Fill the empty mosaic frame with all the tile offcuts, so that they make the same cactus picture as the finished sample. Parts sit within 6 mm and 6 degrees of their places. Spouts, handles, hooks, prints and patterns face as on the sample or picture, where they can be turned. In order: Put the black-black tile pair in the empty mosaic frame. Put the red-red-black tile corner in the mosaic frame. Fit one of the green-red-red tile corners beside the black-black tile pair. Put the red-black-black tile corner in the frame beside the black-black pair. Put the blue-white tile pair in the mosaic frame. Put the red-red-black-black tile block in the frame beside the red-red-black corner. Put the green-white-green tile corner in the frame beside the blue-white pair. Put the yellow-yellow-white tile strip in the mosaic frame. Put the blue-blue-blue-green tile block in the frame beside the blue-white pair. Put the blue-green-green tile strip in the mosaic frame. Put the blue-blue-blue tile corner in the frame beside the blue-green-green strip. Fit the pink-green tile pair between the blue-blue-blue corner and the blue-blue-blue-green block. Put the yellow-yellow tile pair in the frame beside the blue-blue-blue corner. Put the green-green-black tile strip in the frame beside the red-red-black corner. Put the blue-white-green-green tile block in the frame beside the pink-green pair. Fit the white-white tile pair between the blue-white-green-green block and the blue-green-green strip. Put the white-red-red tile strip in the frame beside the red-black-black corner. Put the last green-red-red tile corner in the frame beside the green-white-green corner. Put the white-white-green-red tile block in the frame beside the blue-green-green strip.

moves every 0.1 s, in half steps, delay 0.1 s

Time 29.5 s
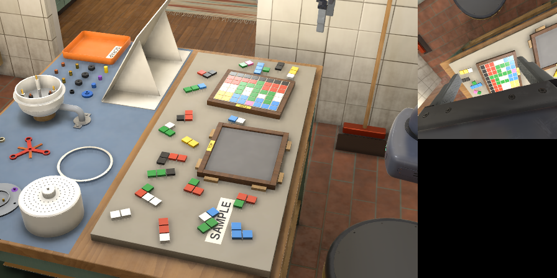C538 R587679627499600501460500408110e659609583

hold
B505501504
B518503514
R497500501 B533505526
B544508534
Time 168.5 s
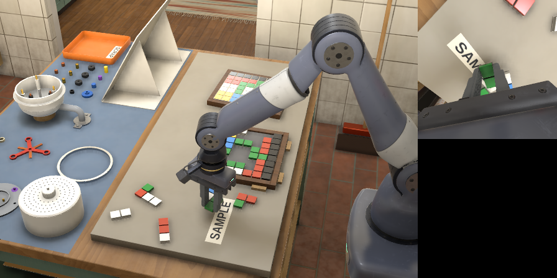C538 R502743502499600499414499550025e564626493

R543498600501408498500
R543498600501408498500
R545500601500406500500
R544500598500408500500
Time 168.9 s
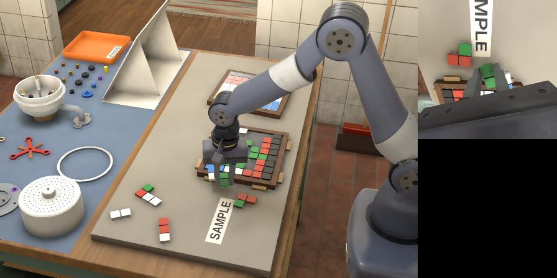C538 R512743526500600499403500478025e569625506

R544498598502408501500
R542500598502408501500
R538502587502412501500
R532504576502422501500
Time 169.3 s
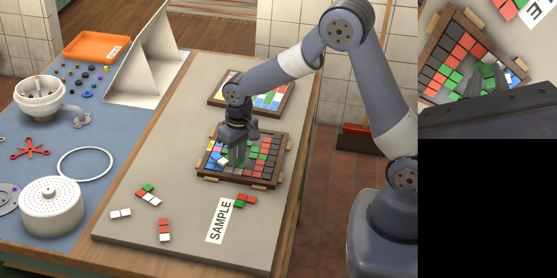C538 R521743547500600499438499421025e573626515

R525508557502442501500
R517512536500466500500
R508508517500482500500
hold
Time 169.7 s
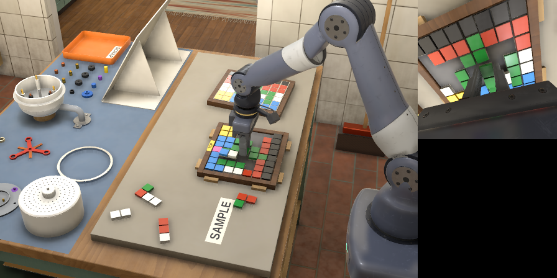C538 R526745558500600500470500405025e573627520

R501498498
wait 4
R501498498
hold
hold
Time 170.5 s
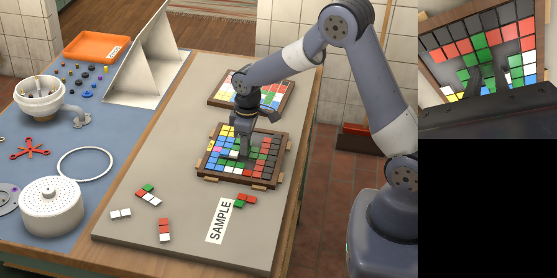C538 R526745558500600500473500404025e573627520

R500500500
hold
R500500500
R499504502500498500500
R497510501
R500514500
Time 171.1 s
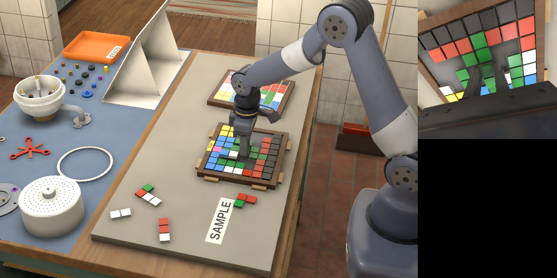C538 R526746558500600500473500404025e573628521

R500514500
R502510501
R502506501
hold
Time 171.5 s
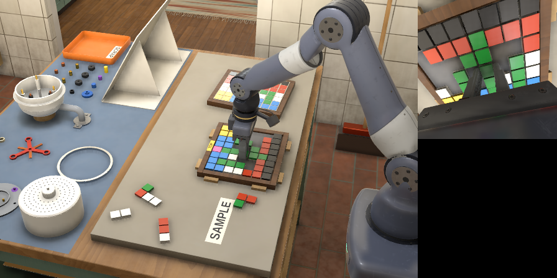C538 R525749558500600500473500404025e571630522

hold
R501500498502500501510
R501500498500500500506
R501498498500500500500
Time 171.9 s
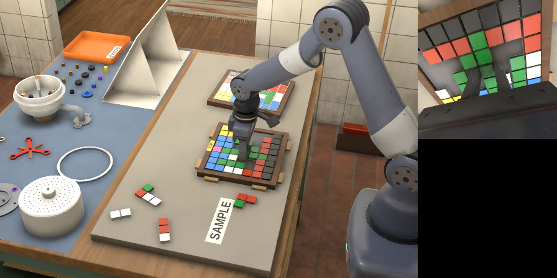C538 R525749558500600500474500404031e571630522

R502498501
hold
hold
R502486501
R499474497
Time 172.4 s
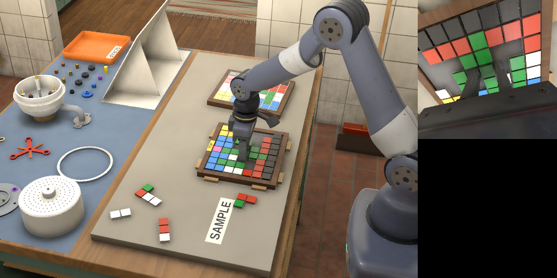C538 R525749558500600500473500404031e571629522

R481474485500498500500
R460482471500496500506
R441490456500492500500
R428494446500490500500
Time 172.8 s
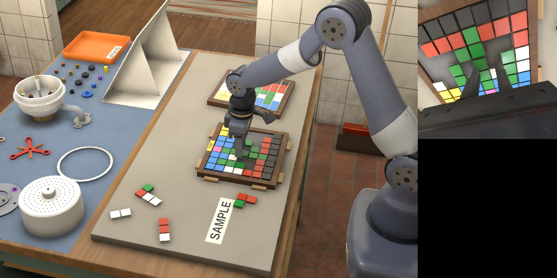C538 R521744555500600500475500403034e571628519

R420498443500486500500
R419498442500484500500
R418500439499482502500
R416500438499482502500
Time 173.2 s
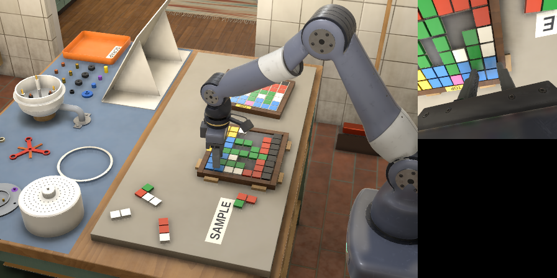C538 R504744543500600501485501401037e562632513

R418498439500482500500
R417498441500482500500
R417500441499482502500
R417500441499482502500
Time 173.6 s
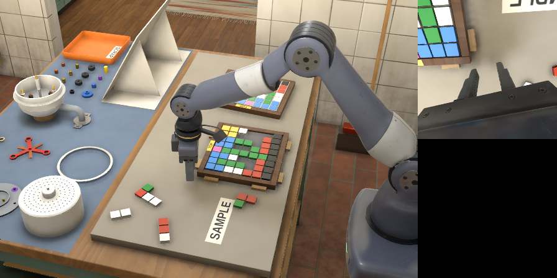C538 R483744528500600501500501400037e550641506

R419498442499482502500
R416498438499482502500
R418500439499482502500
R419502440499482502500
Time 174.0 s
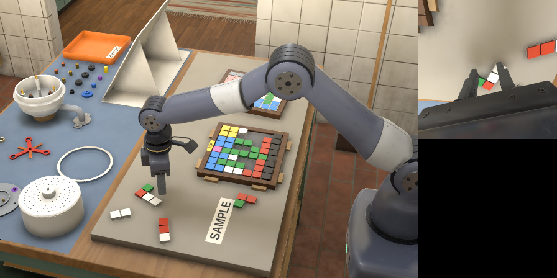C538 R467744517500600500512500401037e542650501

R429504449499486502500
R436508456500488500500
R457512470501492503500
R473516481501494503500
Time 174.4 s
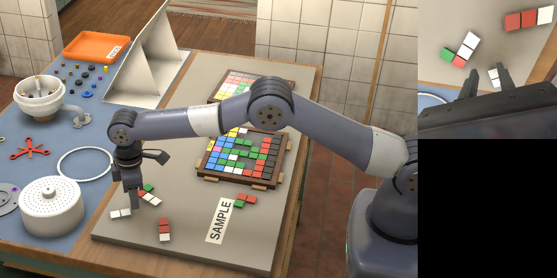C538 R449746504500600501524500403037e531670495

R488508492
hold
hold
hold
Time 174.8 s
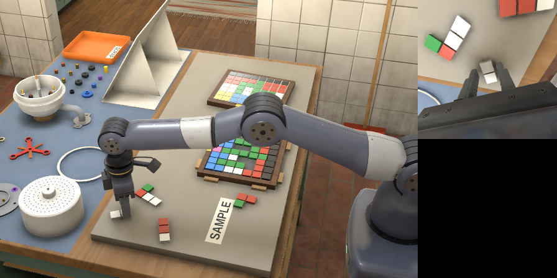C538 R447747502499600501526501403037e530673494

hold
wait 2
R503498503
hold
hold
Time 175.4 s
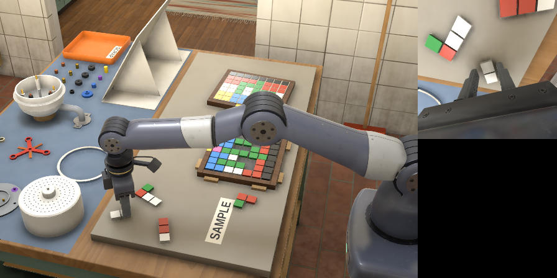C538 R447747503499600501526501403037e530673494

hold
R502504501497498501500
R500512500
R502514501
R503512499
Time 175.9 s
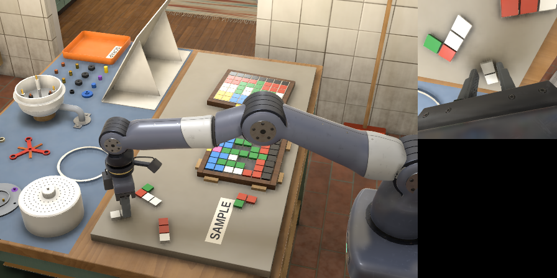C538 R447749503499600500526500404037e530673494

R502506501
R502504501
hold
R502500501500500500484
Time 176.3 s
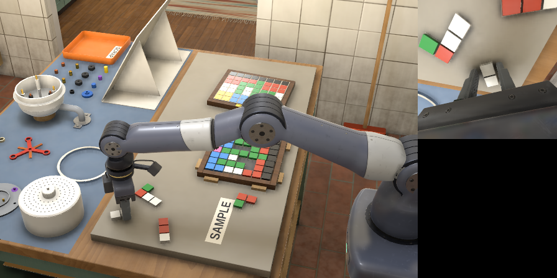C538 R446751503499600500526500404037e530674494

R502498501
hold
hold
hold
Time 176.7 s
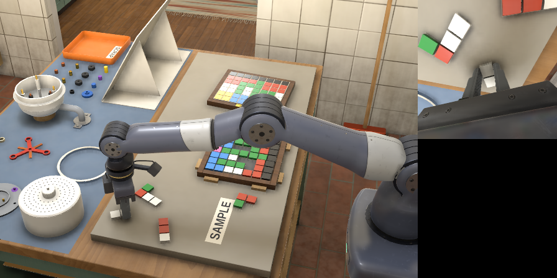C538 R446751503499600500526500404025e529674494

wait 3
R502486501
R505472502
R517460512500502500500
R532458525500504500500
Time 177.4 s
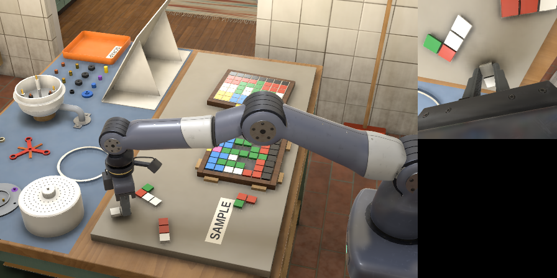C538 R447747503499600500526500404025e530673494

R557468543500508500500
R580480557500512500500
R589490566500514500500
R590496569500516500500
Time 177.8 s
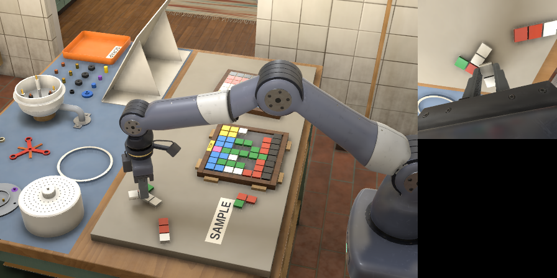C538 R460742513499600500519500402025e538656499

R590498569501518498500
R591498567501520498500
R591498567501520498500
R591498567500518500500
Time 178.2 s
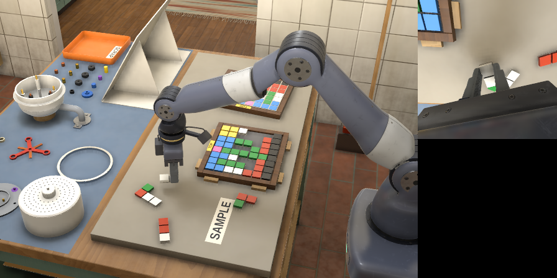C538 R482742530499600500504500400025e552640507

R590498569500518500500
R588498568501518498500
R591498567501520498500
R589498566500520500500
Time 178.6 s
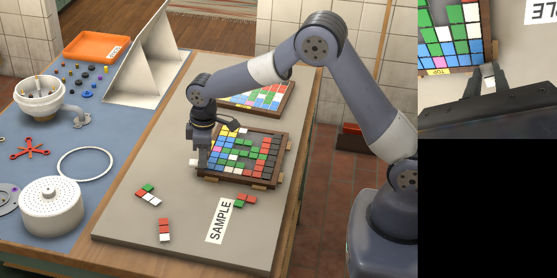C538 R501742545499600500490500401025e562632514

R587498565500518500500
R587500565501518498500
R581502560501516498500
R570504553500512500500
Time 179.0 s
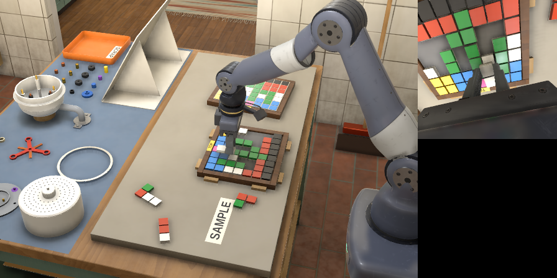C538 R518742557499600500478500403025e569629518

R552508541500508500500
R533512524501506498500
R517510510
R505502502
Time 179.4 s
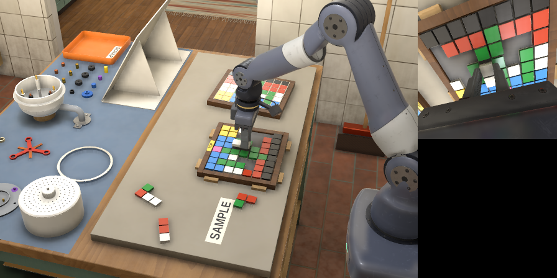C538 R528744565500600500472500404025e574628523

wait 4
R501500498
hold
hold
hold
R500502500
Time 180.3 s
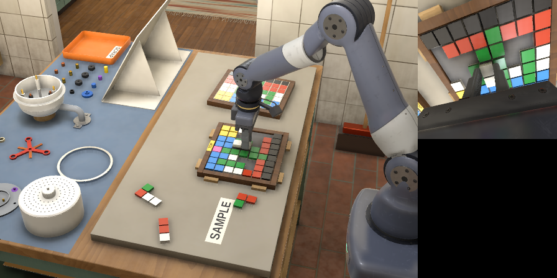C538 R528744564500600501472501404025e574628523

R500504500499498502500
R502508501
R503510499
R503510499
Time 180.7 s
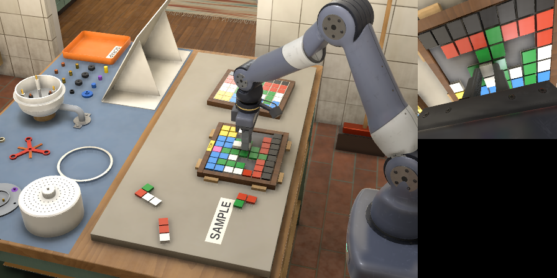C538 R528746565499600500473500404025e574629524

R500506500
hold
hold
hold
R503500499500500500510
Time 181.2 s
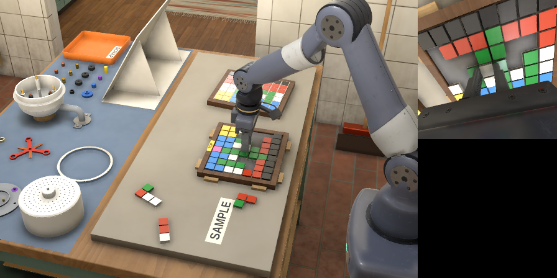C538 R527747565499600500473500404025e573630524

R503500499500500500506
hold
hold
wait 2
R500486500
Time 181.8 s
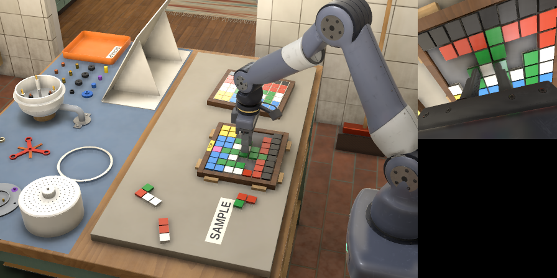C538 R528747565499600500473500404031e573630524

R497474497
R487478479500494500500
R473486457500486500506
R458494437500472500500
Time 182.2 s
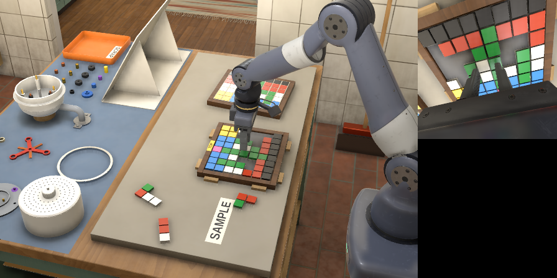C538 R525744562500600500476500403032e574628522

R447498426500460500500
R442498419500448500500
R441498417500438500500
R443500416500434500500
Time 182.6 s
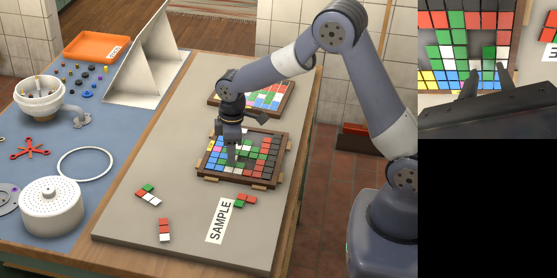C538 R514743546500600501508501400037e569628515

R443500416500434500500
R441498417499434502500
R443498417499434502500
R442500419500436500500
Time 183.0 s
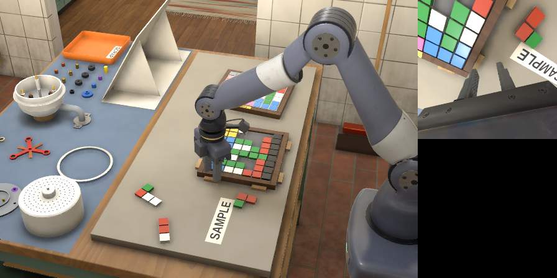C538 R500743527500600501556501417037e563629506

R442500419500436500500
R443498417497434501500
R443498417497434501500
R444500420499436502500
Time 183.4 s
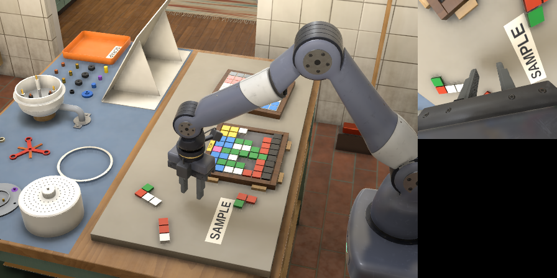C538 R487743509500600500589501454037e556633498

R444502420499438502500
R449506427499444502500
R457512439500454500500
R472516459499468502500
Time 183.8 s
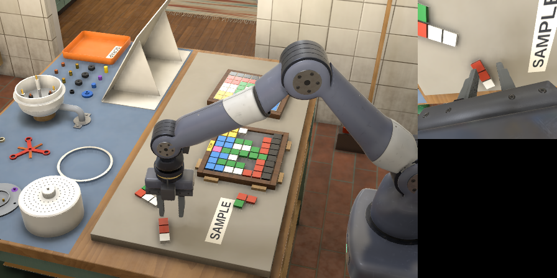C538 R475744492499600501600501497037e548640490

R485518476499480502500
R495510491499492502500
hold
R502498501500500500500
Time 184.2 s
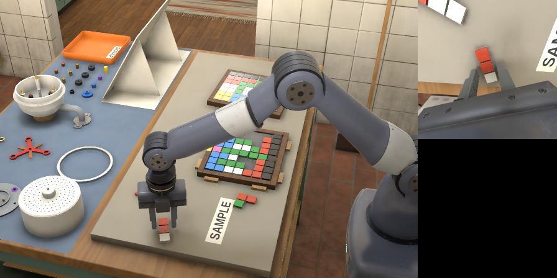C538 R472747487499600500600501510037e545644486

hold
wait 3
R503498503
R505498504
hold
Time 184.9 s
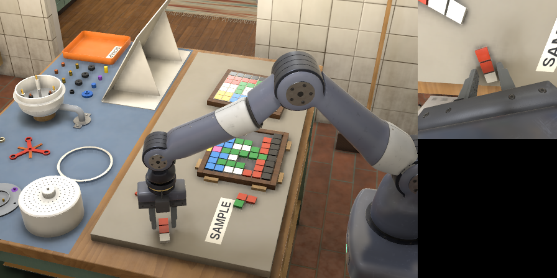C538 R472747487499600500600501510037e545644487

hold
hold
R500504500
R499512497499498502500
R501514498
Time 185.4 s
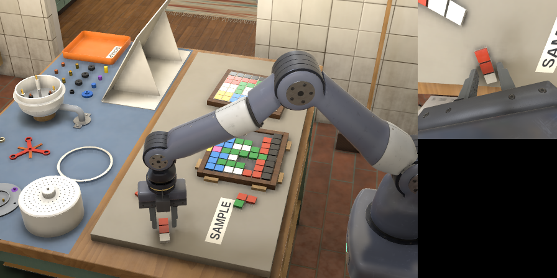C538 R472748488499600500600501510037e544644487

R502512501
R502506501
R502502501
R502500501500500500484
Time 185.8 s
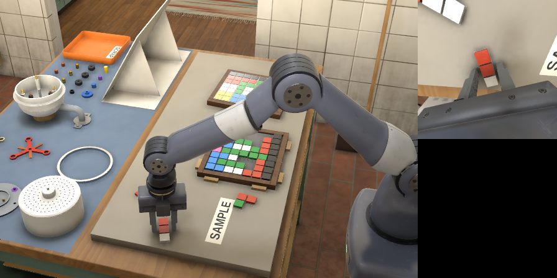C538 R472751487498600500599502511037e544646487

hold
hold
hold
hold
